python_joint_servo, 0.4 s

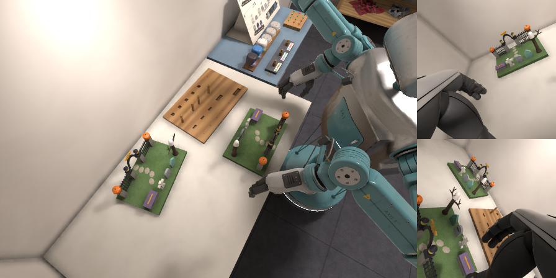R joints 137 34 -84 139 92 -96 108, 375 -103 270, 0 0 -100, 100 -7 0, 55, tips 15 12 125, 21 81 126, 4 82 125. L joints 136 55 -95 106 86 -83 51, 548 257 323, 0 0 -100, -100 0 0, 96, tips 15 12 123, 21 -106 124, 4 -106 125. Torso joints 206. Base. Camera 729 392 941, -2 -45 -89, -100 9 -2
right.servo_j([2.387, 0.599, -1.474, 2.430, 1.604, -1.683, 1.885])
right.gripper.move(0.055)
right.move_thumb(0.015, 0.012, 0.125)
right.move_index(0.021, 0.081, 0.126)
right.move_middle(0.004, 0.082, 0.125)
left.servo_j([2.381, 0.951, -1.665, 1.843, 1.500, -1.444, 0.898])
left.gripper.move(0.096)
left.move_thumb(0.015, 0.012, 0.123)
left.move_index(0.021, -0.106, 0.124)
left.move_middle(0.004, -0.106, 0.125)
torso.move(0.206)
base.move(0.000, 0.000, 0.000)

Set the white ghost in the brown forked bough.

finish()
